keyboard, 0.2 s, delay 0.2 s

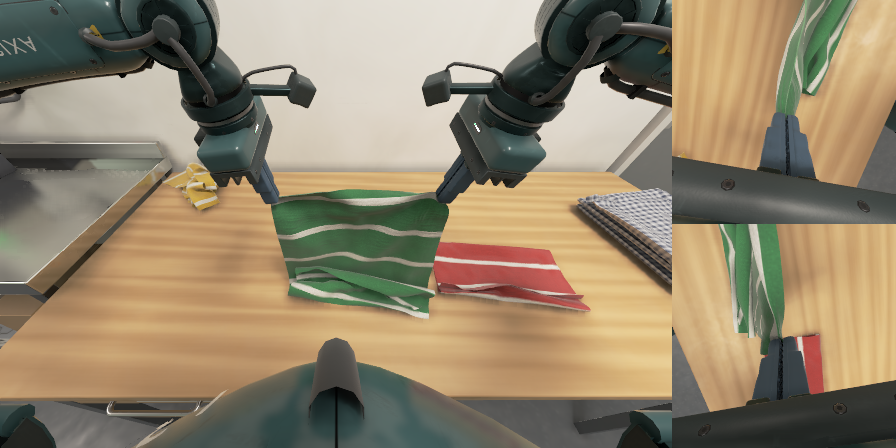R 167 206 289, -15 97 22, 0 -22 98, 2. L -101 208 290, 13 97 20, 0 20 -98, 1. Base. Head 0 43. Camera 1280, 0 68 73, 100 0 0

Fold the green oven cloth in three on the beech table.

R> r27 s22 i1 x2 L> r27 s22 i1
